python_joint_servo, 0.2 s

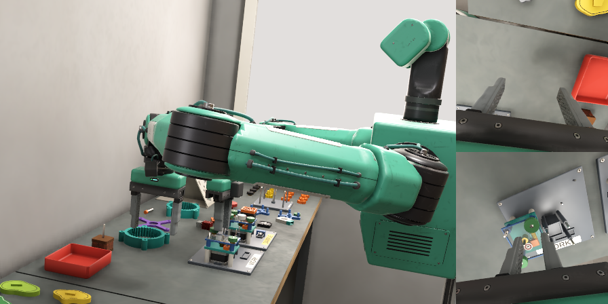R joints 85 27 -86 113 -91 93 98, 478 -46 95, -4 1 -100, -21 -98 -1, 27. L joints 102 38 -101 103 97 -84 -26, 578 163 129, 1 0 -100, 100 0 1, 80. Torso joints 556. Base. Camera 155 1282 493, 24 -96 -15, -96 -25 10
right.servo_j([1.489, 0.478, -1.500, 1.975, -1.586, 1.617, 1.702])
right.gripper.move(0.027)
left.servo_j([1.772, 0.669, -1.764, 1.801, 1.700, -1.467, -0.461])
left.gripper.move(0.080)
torso.move(0.556)
base.move(0.000, 0.000, 0.000)

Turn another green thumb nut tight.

right.servo_j([1.504, 0.466, -1.509, 1.969, -1.597, 1.642, 1.316])
left.servo_j([1.771, 0.669, -1.765, 1.799, 1.700, -1.466, -0.463])
